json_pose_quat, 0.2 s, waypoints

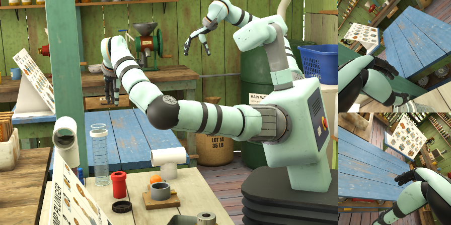R 493 -278 362, 0 0 -100, 100 0 0, 81, tips 13 -10 103, 18 89 104, 3 90 105. L 574 256 271, 0 -1 -100, -74 68 0, 41, tips 13 -13 104, 18 -67 106, 3 -67 105. Base. Camera -259 1609 601, 41 -88 -23, -91 -42 -4
{"right": {"position": [0.493, -0.278, 0.362], "rotation": [0.001, -0.707, -0.707, 0.000], "gripper": 0.081, "thumb": [0.013, -0.010, 0.103], "index": [0.018, 0.089, 0.104], "middle": [0.003, 0.090, 0.105]}, "left": {"position": [0.574, 0.256, 0.271], "rotation": [0.004, 0.402, -0.915, 0.004], "gripper": 0.041, "thumb": [0.013, -0.013, 0.104], "index": [0.018, -0.067, 0.106], "middle": [0.003, -0.067, 0.105]}, "base": [0.000, 0.000, 0.000]}

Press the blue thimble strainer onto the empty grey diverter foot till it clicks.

{"right": {"position": [0.493, -0.278, 0.361]}, "left": {"position": [0.633, 0.305, 0.233], "rotation": [0.001, 0.396, -0.918, 0.004], "gripper": 0.044, "thumb": [0.013, -0.013, 0.105], "index": [0.018, -0.067, 0.105], "middle": [0.004, -0.068, 0.105]}}
